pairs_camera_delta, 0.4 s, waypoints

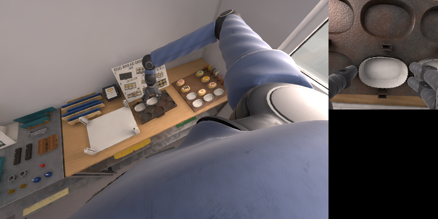R -102 -79 981, -4 52 86, -85 43 -30, 99, tips 0 -61 177, 15 60 178, -15 60 178. Base. Head -31 60. Camera 856, 0 -49 -87

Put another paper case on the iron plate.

position x=+8 y=-11 z=-17 grip=+1 thumb thumb_x=+0 thumb_y=-1 thumb_z=+0 index index_x=+0 index_y=+1 index_z=+0 middle middle_x=+0 middle_y=+1 middle_z=+0 | base forward=+0 left=+0 turn_left=+0.0
